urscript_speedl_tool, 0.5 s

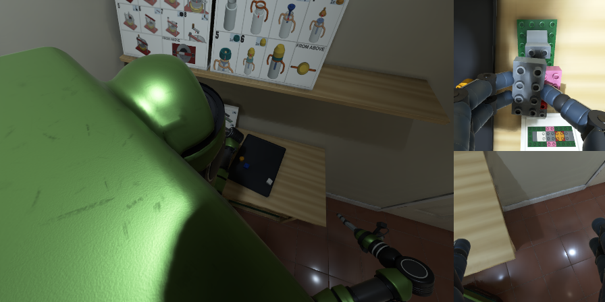R 586 751 59, 43 76 49, 83 -13 -54, 126, tips 0 -75 146, 12 74 147, -12 74 147. L -24 850 489, 1 100 0, -91 1 41, 25, tips 0 19 144, 12 -23 146, -12 -23 146. Base. Head 58 59. Camera 1805, 0 86 51, 100 0 0

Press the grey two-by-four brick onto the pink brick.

speedl(in_tool([0.000, 0.000, 0.001, 0.00, 0.00, 0.00]), a=5) # right
rq_move(0) # right
set_thumb([0.000, 0.000, 0.000]) # right
set_index([0.000, 0.000, 0.000]) # right
set_middle([0.000, 0.000, 0.000]) # right
speedl(in_tool([0.003, 0.005, 0.003, 0.01, 0.00, -0.03]), a=5) # left
rq_move(233) # left
set_thumb([0.000, 0.000, 0.000]) # left
set_index([0.000, 0.000, 0.000]) # left
set_middle([0.000, 0.000, 0.000]) # left
set_base([0.000, 0.000, 0.000])
set_head([0.00, 0.00])
